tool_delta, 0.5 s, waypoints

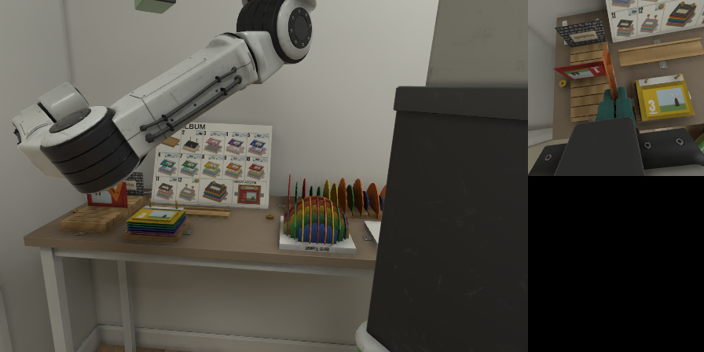R -405 204 853, 5 72 69, 100 -3 -4, 7. Base. Camera 372, 1 25 97, 100 -4 0

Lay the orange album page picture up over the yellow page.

R475560507484537415493 B500500500
